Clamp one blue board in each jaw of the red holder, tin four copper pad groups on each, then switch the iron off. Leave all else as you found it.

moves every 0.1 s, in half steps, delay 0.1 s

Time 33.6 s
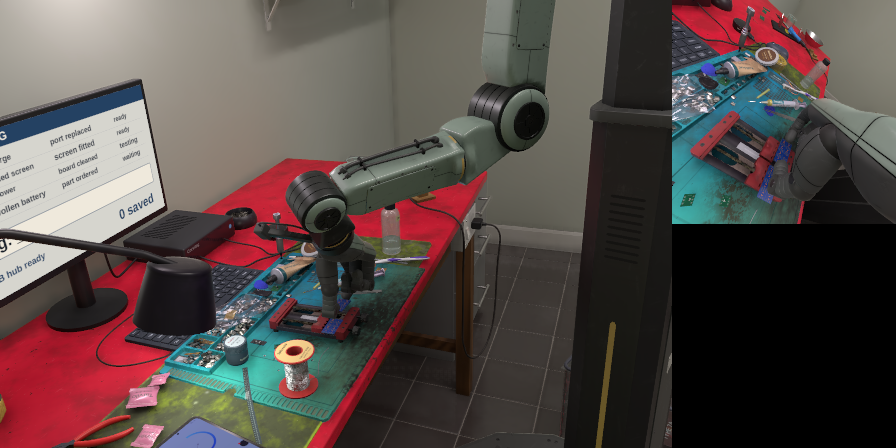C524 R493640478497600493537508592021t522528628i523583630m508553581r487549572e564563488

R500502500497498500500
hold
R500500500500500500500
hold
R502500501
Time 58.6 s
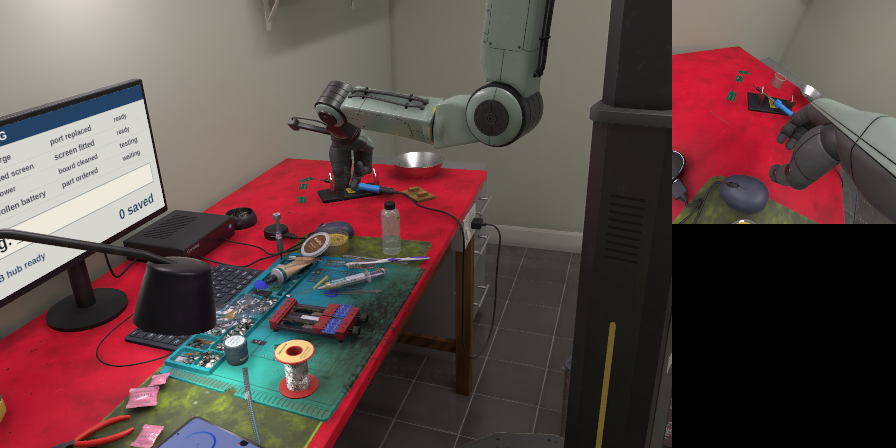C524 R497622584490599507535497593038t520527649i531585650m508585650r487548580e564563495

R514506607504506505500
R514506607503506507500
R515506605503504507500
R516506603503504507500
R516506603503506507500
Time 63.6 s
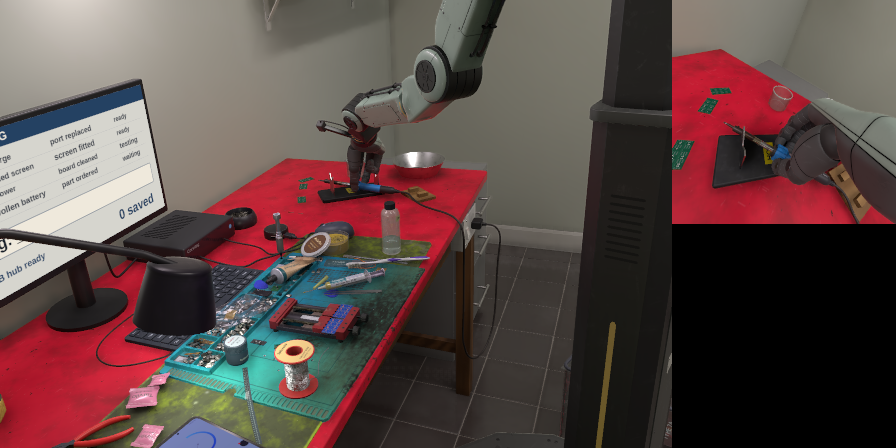C524 R504639635481598507535500594019t520538648i531576650m508575650r488543569e547552531

hold
hold
R500502497
R500498497498502499500
R500488500498504499500
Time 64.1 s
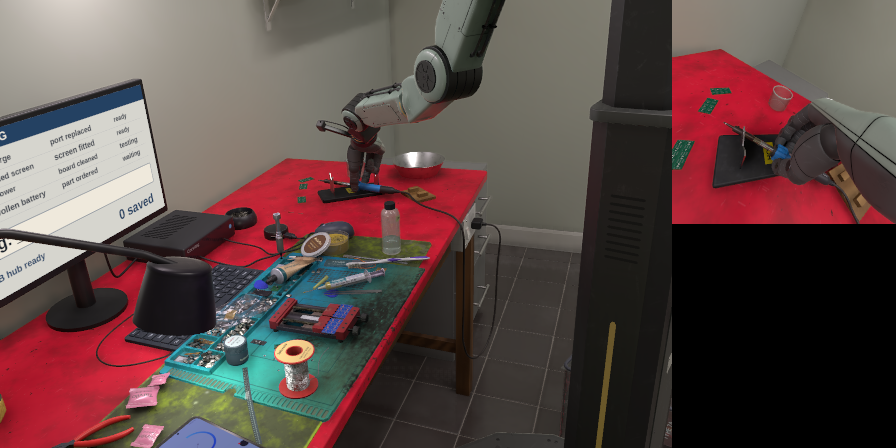C524 R504639634481598507535500594019t519538648i530576650m508575650r488543569e547552531

R498474503500506500500
R493460503
R490452500501502498500
R482448497504496495500
R473450490507490490500
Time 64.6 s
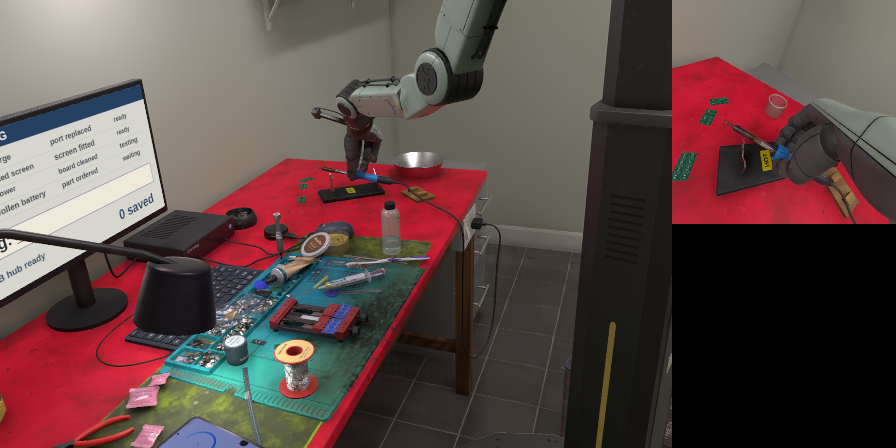C524 R502630635483598508538499592019t519538648i530576650m508575650r488543569e547553529

R460458483511484485500
R449466478511478481500
R443472473512476479500
R440478471512476479500
R441482469514476478500
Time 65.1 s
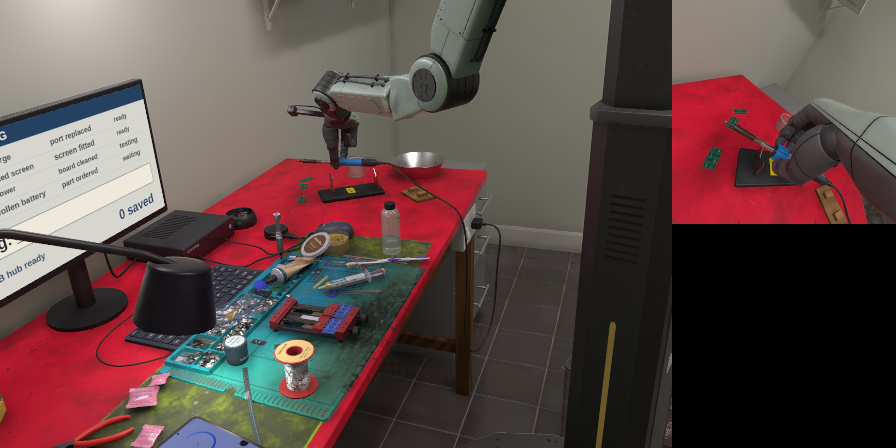C524 R490620629496598517520484597019t519538648i530576650m508575650r488543569e544554524

R441486469514474478500
R442492468514474478500
R442496468514476478500
R440498467514476478500
R440498467512474479500
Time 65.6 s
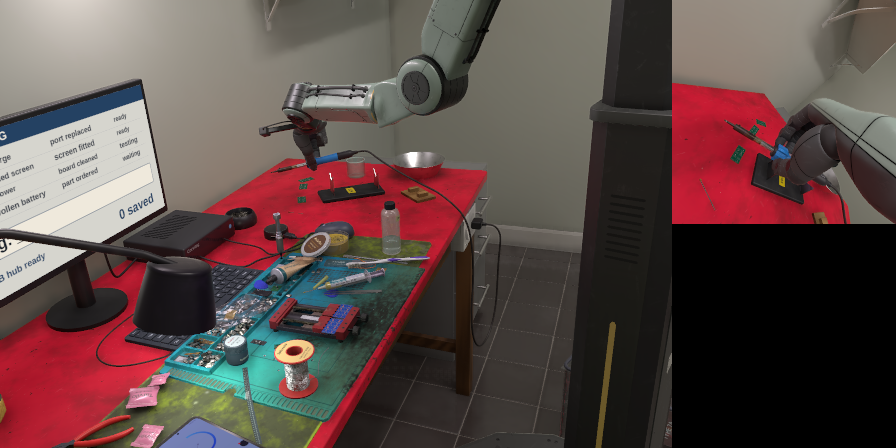C524 R475617621512594531492470595019t519538648i530576650m508575650r488543569e538554519

R443502466512474479500
R444504464514474478500
R445504463514474478500
R445504463511476478500
R451504469510478480500
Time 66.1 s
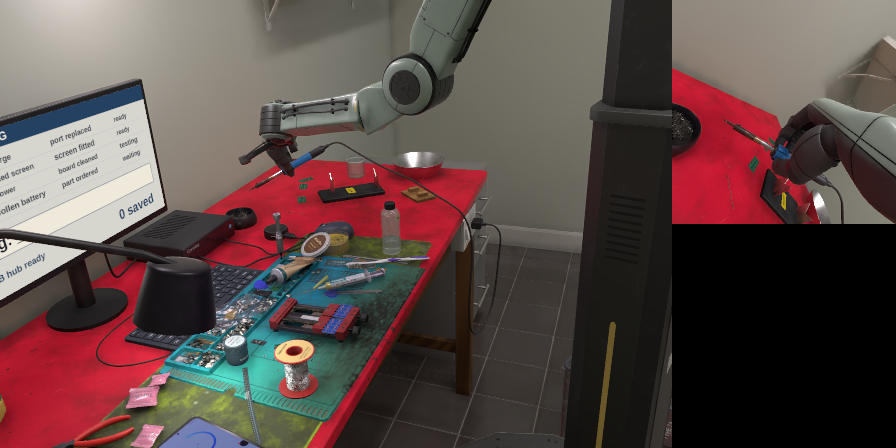C524 R458617611523585548460463584019t519538648i530576650m508575650r488543569e531552515

R459504475509480484500
R474504481507486490500
R484500488505492494500
R492500494
hold
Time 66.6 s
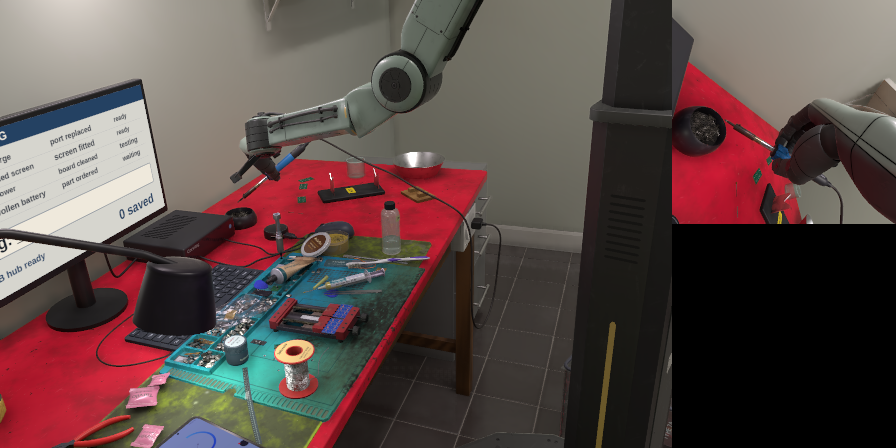C524 R451618607525579556447463576019t519538648i530576650m508575650r488543569e527551514

hold
hold
hold
hold
hold
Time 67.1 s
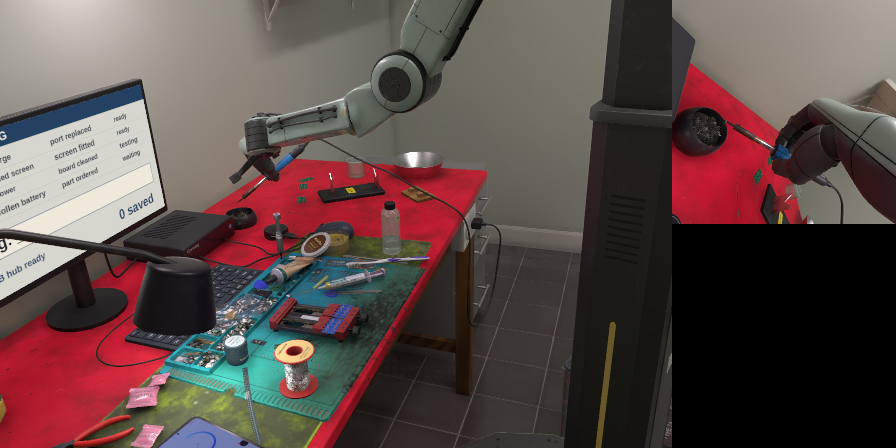C524 R451618607525580555447463576019t519538648i530576650m508575650r488543569e527551514

R495514506
R492530514
R491538516
R492536511
R498524499
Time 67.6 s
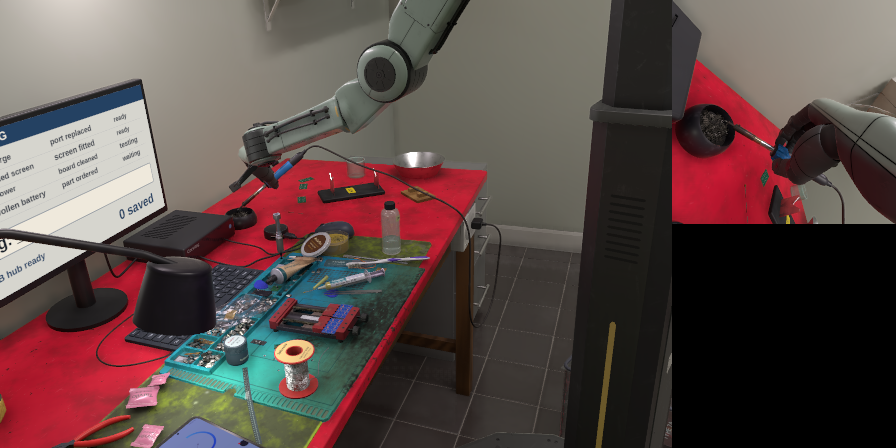C524 R450625610525579556447463576019t519538648i530576650m508575650r488543569e521547518

R508510486
R513504475
R513502472
hold
R499500502
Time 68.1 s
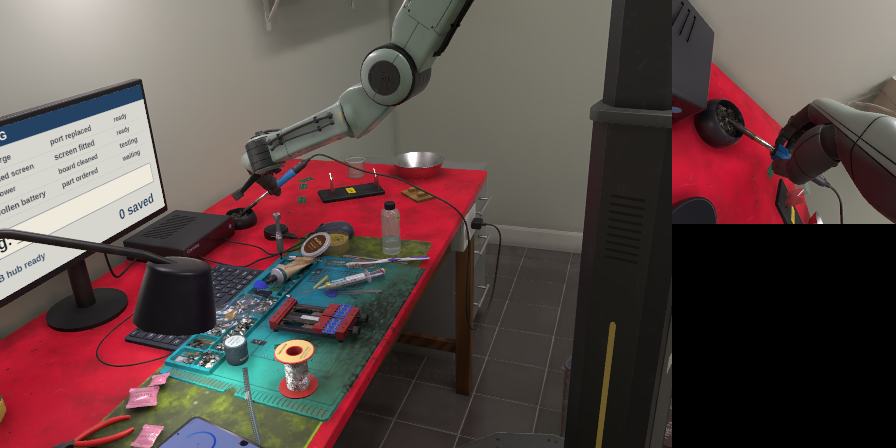C524 R452627605524580555447463577019t520538648i530577650m508575650r488543569e523548516

R493500517500500497500
R490500525
hold
R500498500
R509500481
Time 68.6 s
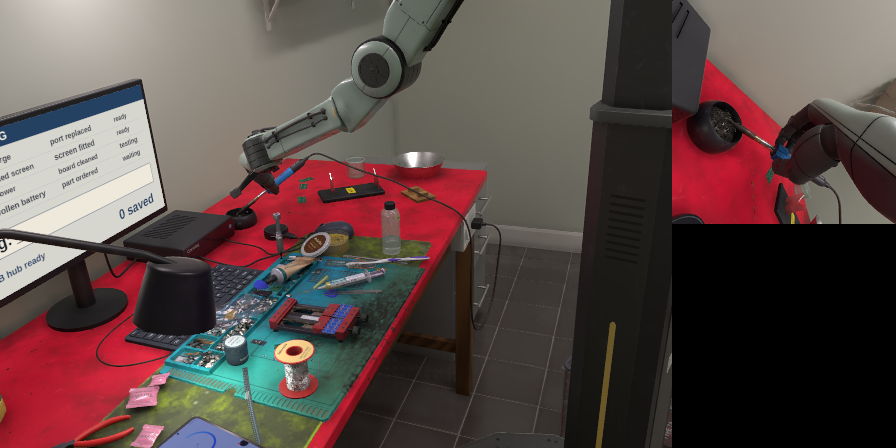C524 R450627608525580555447464577019t520538648i530577650m508575650r488543569e520546519

R512500474
hold
R499500502
R491500519
R490498525
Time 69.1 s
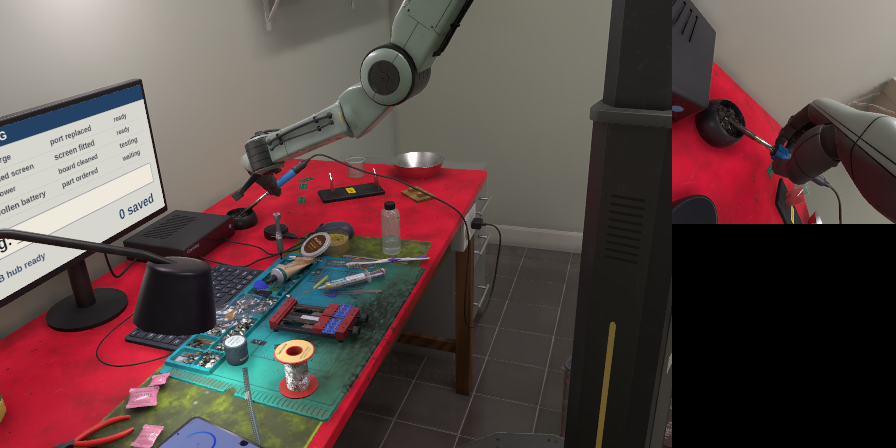C524 R451627606525579555447463577019t519538648i530577650m508575650r488543569e523548516

R493484517
R501468506
R509458494
R511454488
R507470490
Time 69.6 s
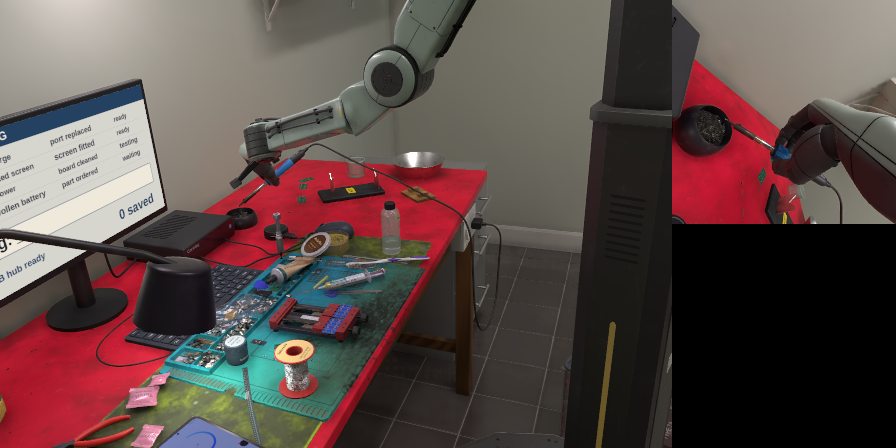C524 R451620608525580555447464577019t520538648i530577650m508575650r488543569e524549516

hold
hold
hold
hold
hold
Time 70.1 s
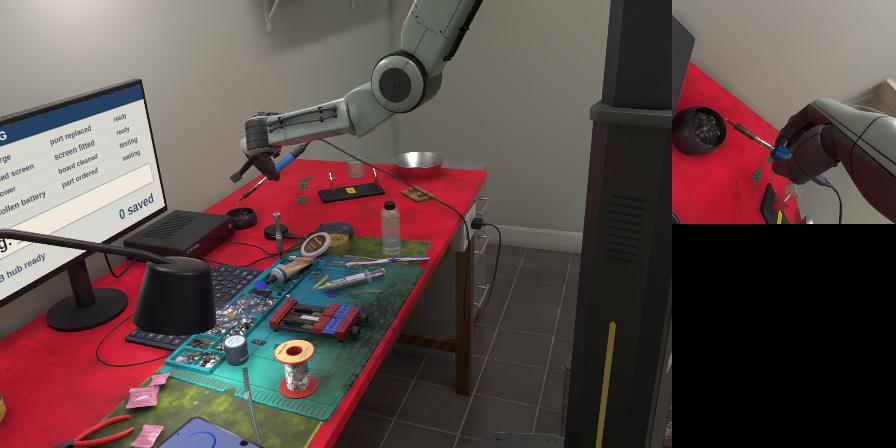C524 R452618607525580555447464577019t520538648i530577650m508575650r488543569e527551514

hold
hold
R501500498
R511498495
R523494489502502501500
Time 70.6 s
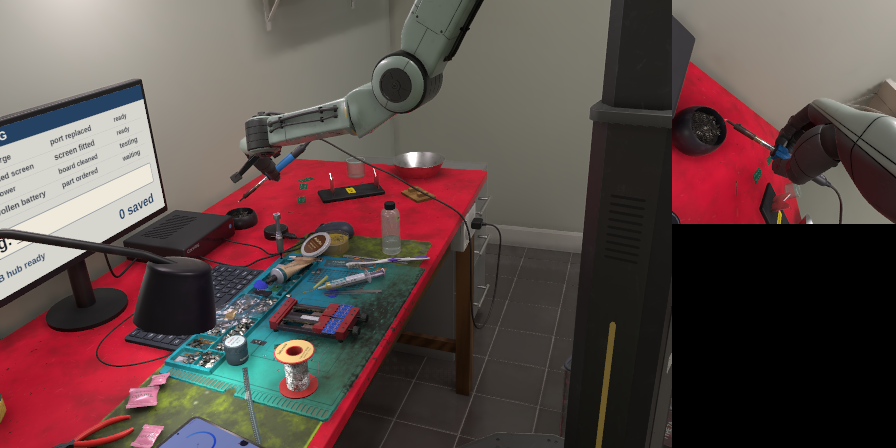C524 R452618607525579555447464577019t520538648i530577650m508575650r488543569e527551514

R541488481500506503500
R560484472500510503500
R575480465500512503500
R585478458500512503500
R590476454502514504500
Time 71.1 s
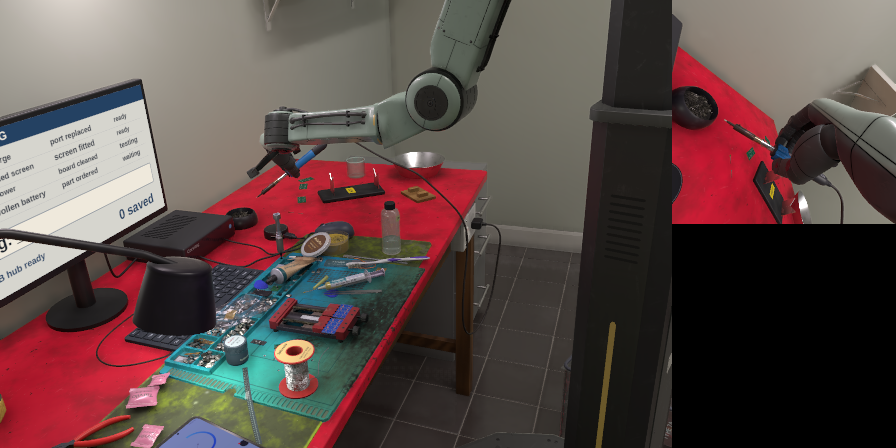C524 R467614600527580553454462580019t519538648i530577650m508575650r488543569e541558507

R588476453500514503500
R588478450500514503500
R588478447500516503500
R583480444500516503500
R577480438499516502500
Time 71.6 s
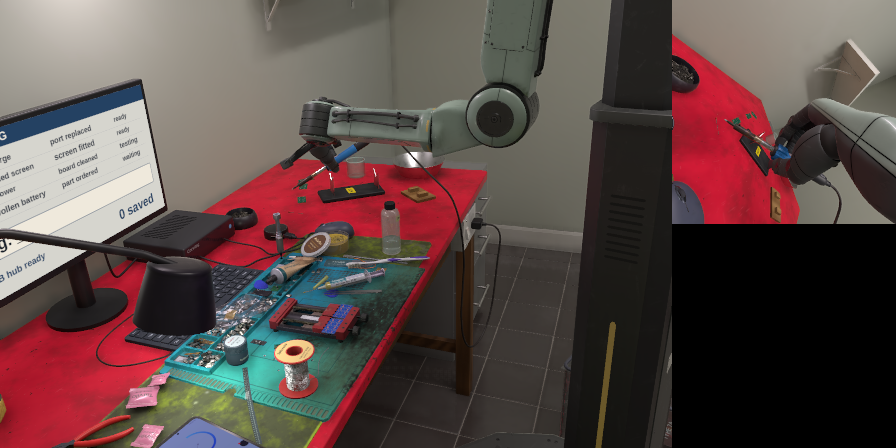C524 R494607584530582550468460586019t519538648i530577650m508575650r488543569e567563492

R571484430499516502500
R561488423499518502500
R547496415498520499500
R531502409498520499500
R515512405498518499500
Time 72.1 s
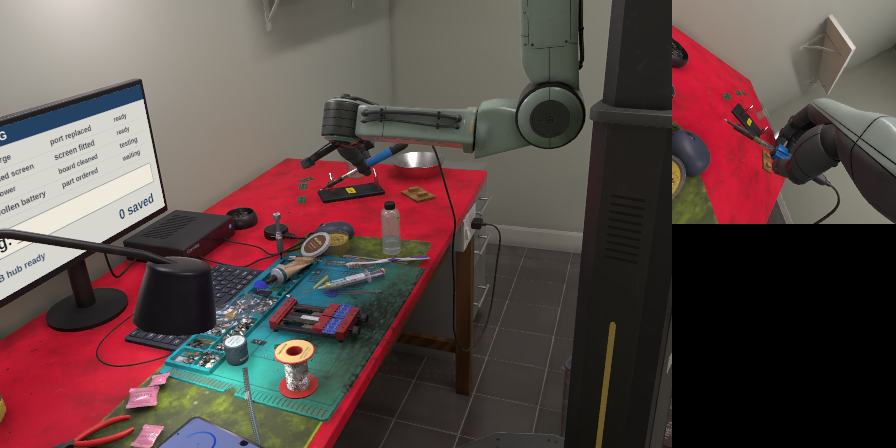C524 R508604564535583544481460590019t519538648i530577650m508575650r488543569e580563487

R500522404497518498500
R488530405498518496500
R477536409498516496500
R475544425498514496500
R479550443498512496500
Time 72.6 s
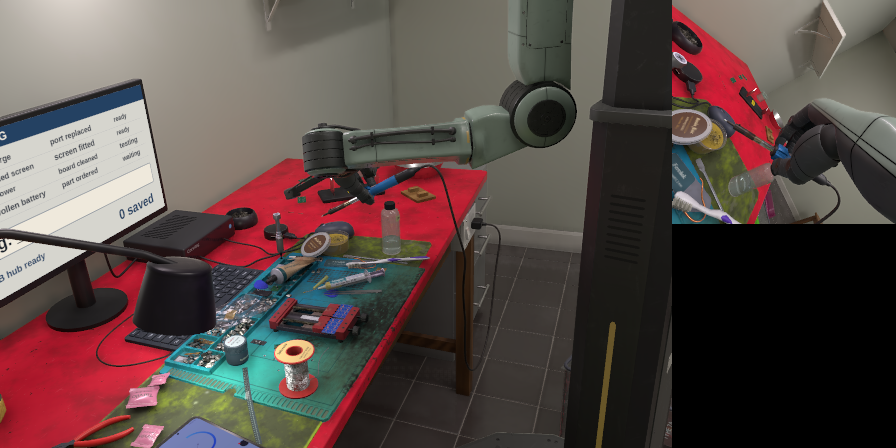C524 R507612539542582539494460591019t519538648i531577650m508575650r488543569e576563491

R487554466497508498500
R495554486498504499500
R498548499
R500536503
R500524503
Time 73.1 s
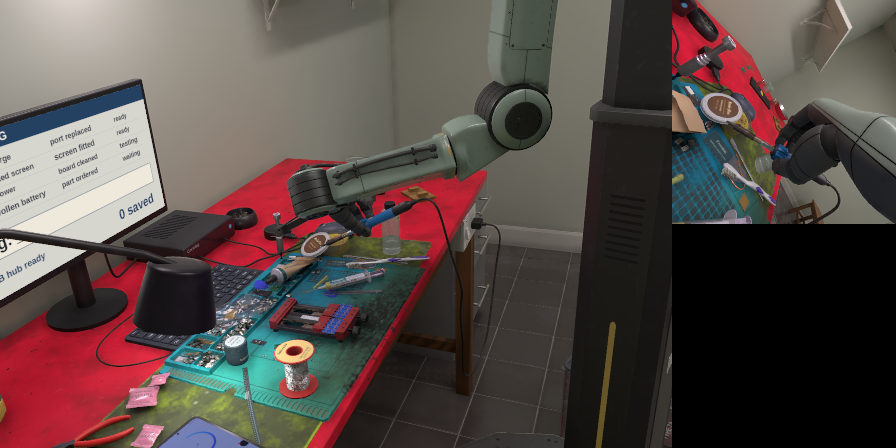C524 R505625533545581537498460592019t519538648i531577650m508575650r488543569e566563490

R500512503
R500504503
R500502500
hold
hold
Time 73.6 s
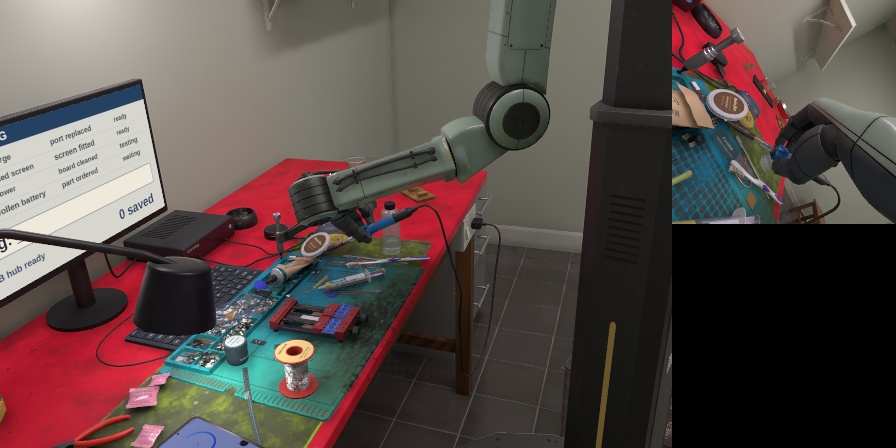C524 R505628533545582536498460592019t519538648i531577650m508575650r488543569e565563490

hold
hold
hold
hold
hold
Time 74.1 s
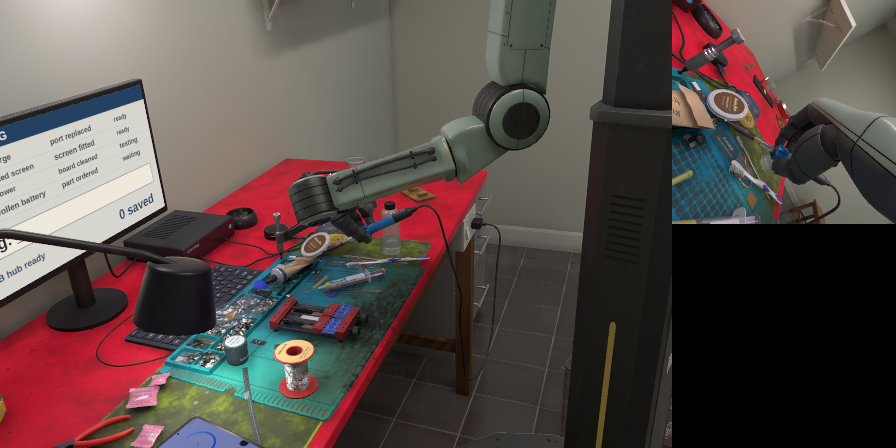C524 R505628533545582536498460592019t519538648i531577650m508575650r488543569e565563490

R499504502
R497510500
R497514500
R497514500
R500510500
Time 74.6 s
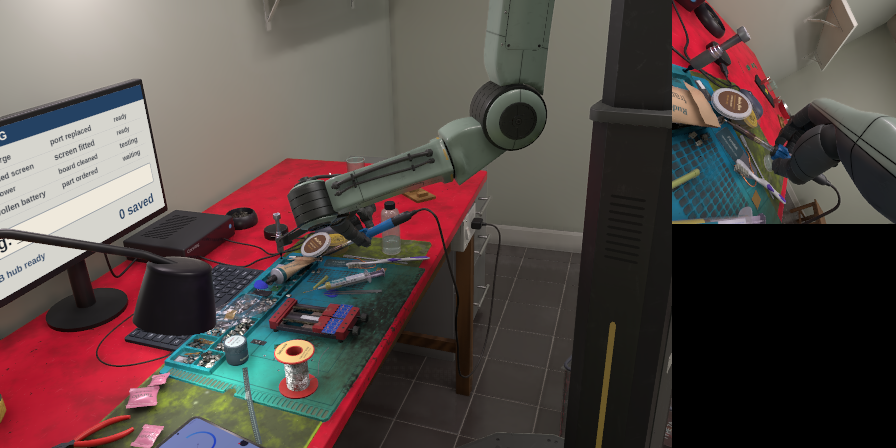C524 R505631534545582536498460592019t519538648i531577650m508575650r488543569e563563490

R501506498
hold
hold
hold
hold
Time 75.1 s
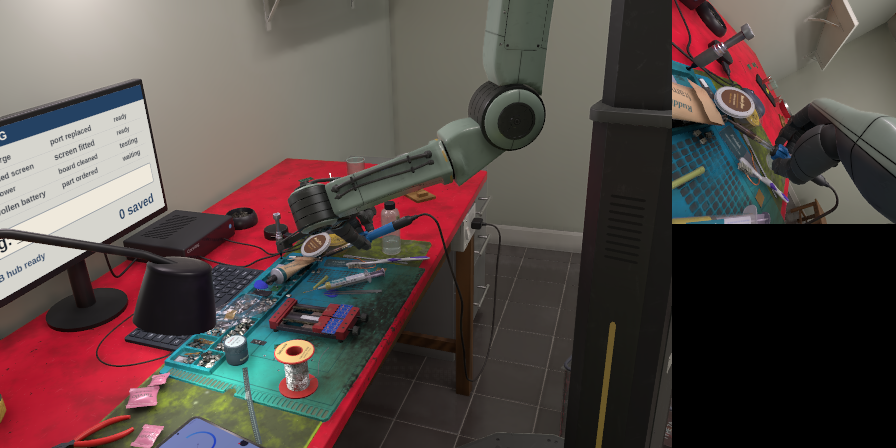C524 R505632533544582536498460592019t520538648i531577650m508575650r488543569e563563490

hold
hold
hold
hold
hold
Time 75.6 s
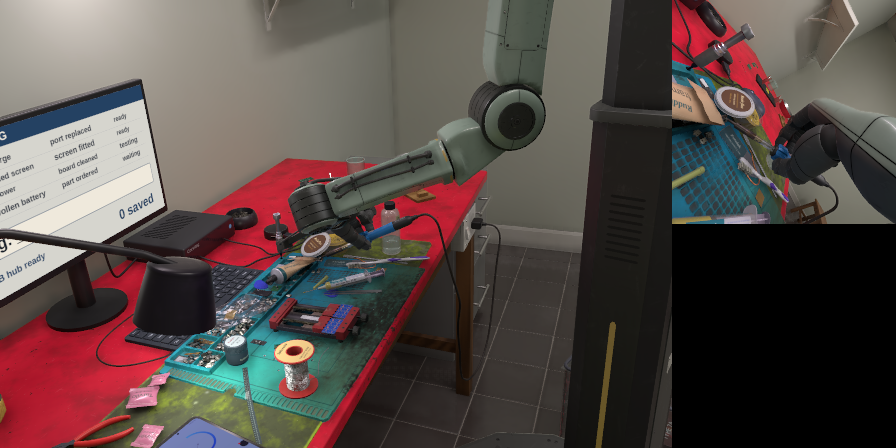C524 R505632533544582536498460592019t520538648i531577650m508575650r488543569e563563490

hold
hold
hold
hold
hold
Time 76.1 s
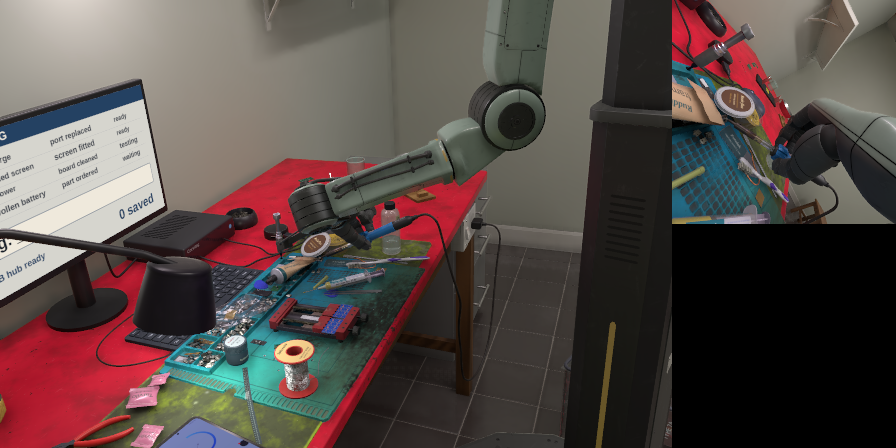C524 R505632533544582536498460592019t520538648i531577650m508575650r488543569e563563490

hold
hold
hold
hold
hold
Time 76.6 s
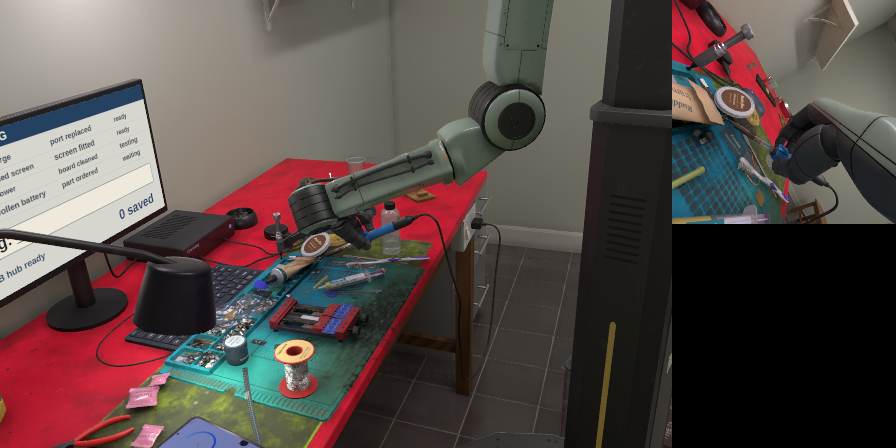C524 R505632533544582536498460592019t520538648i531577650m508575650r488543569e563563490

hold
hold
hold
hold
hold
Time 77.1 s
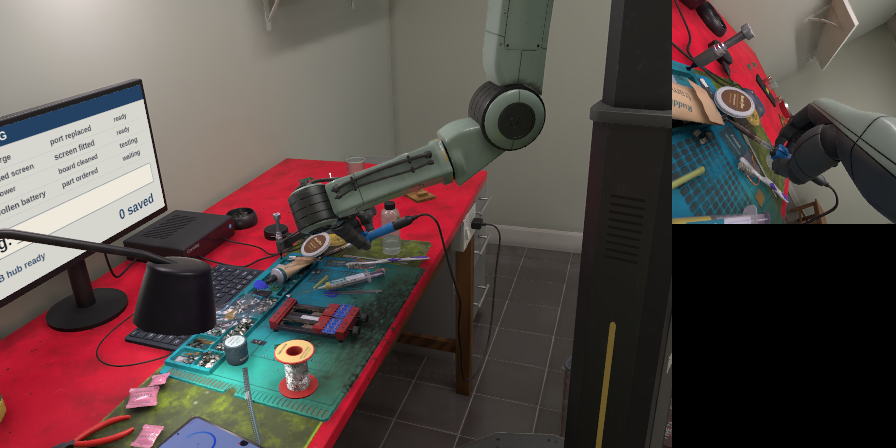C524 R505632533544582536498460592019t520538648i531577650m508575650r488543569e563563490

hold
hold
hold
hold
hold
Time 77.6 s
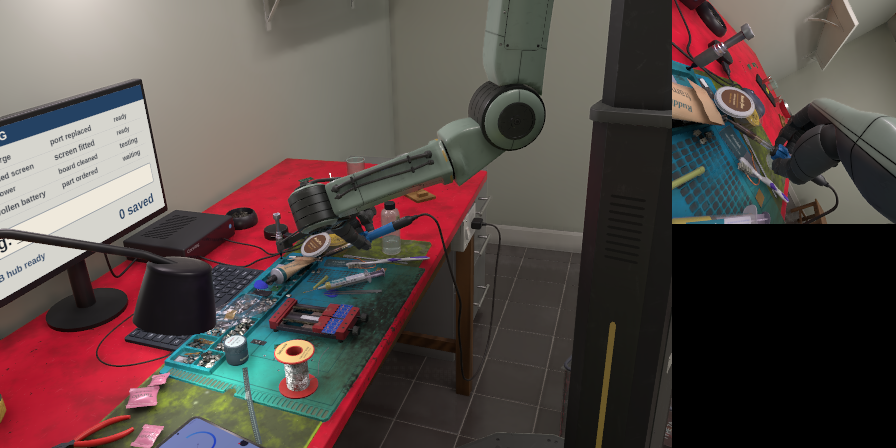C524 R505632533544582536498460592019t520538648i531577650m508575650r488543569e563563490

hold
hold
hold
hold
hold
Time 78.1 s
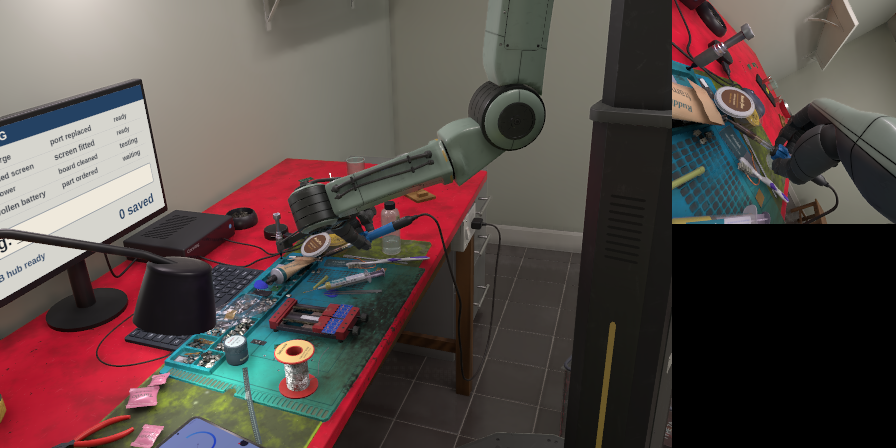C524 R505632533544582536498460592019t520538648i531577650m508575650r488543569e563563490

hold
hold
hold
hold
hold
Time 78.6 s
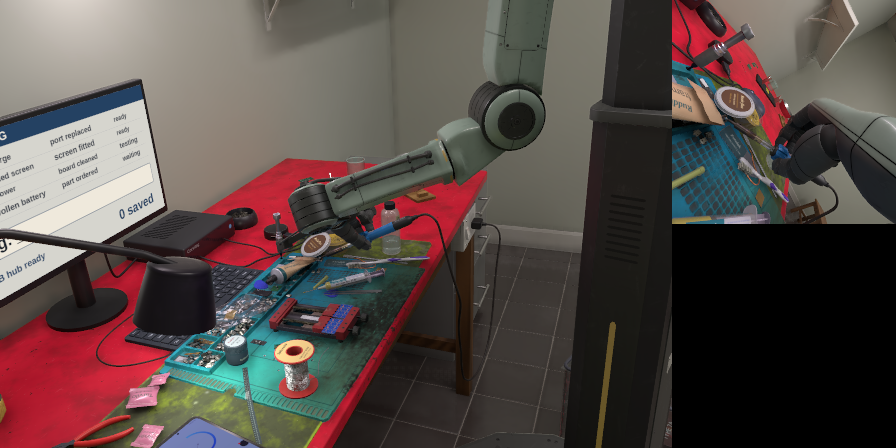C524 R505632533544582536498460592019t520538648i531577650m508575650r488543569e563563490

hold
hold
hold
hold
hold
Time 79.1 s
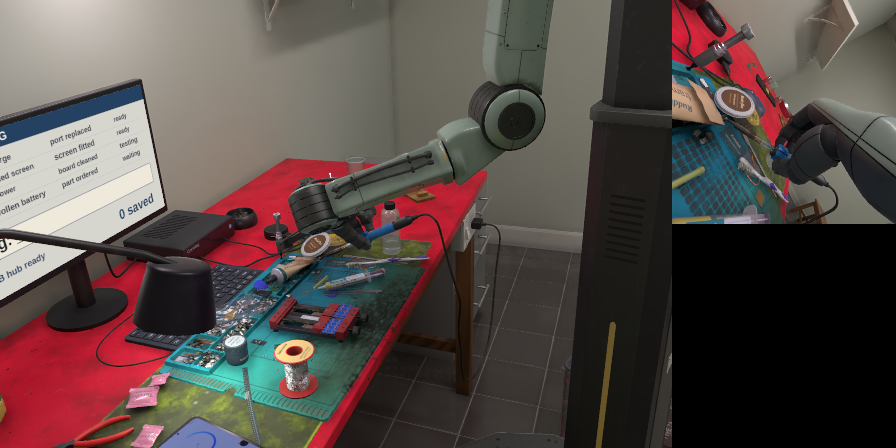C524 R505632533544582536498460592019t520538648i531577650m508575650r488543569e563563490

hold
hold
hold
hold
hold
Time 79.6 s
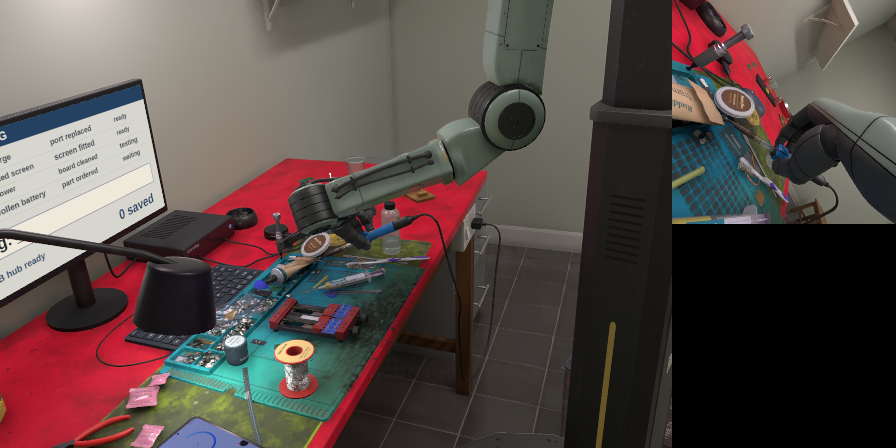C524 R505632533544582536498460592019t520538648i531577650m508575650r488543569e563563490

hold
hold
hold
hold
hold
